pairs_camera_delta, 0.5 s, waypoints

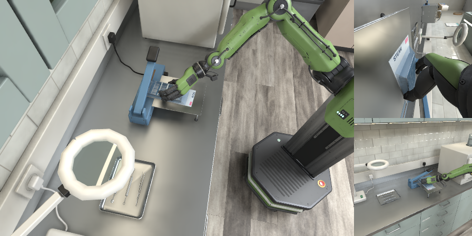R -39 -116 991, -81 9 58, -32 76 -57, 67, tips 15 7 125, 21 91 126, 4 88 125, -13 87 122. Camera 854, 2 -53 -85

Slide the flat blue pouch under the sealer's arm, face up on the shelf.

position x=-10 y=-6 z=-1 rotation rx=-0.1 ry=+0.7 rz=-0.1 grip=-16 thumb thumb_x=+0 thumb_y=+14 thumb_z=-1 index index_x=+0 index_y=-8 index_z=+0 middle middle_x=+0 middle_y=-5 middle_z=+0 ring ring_x=+0 ring_y=-1 ring_z=+0
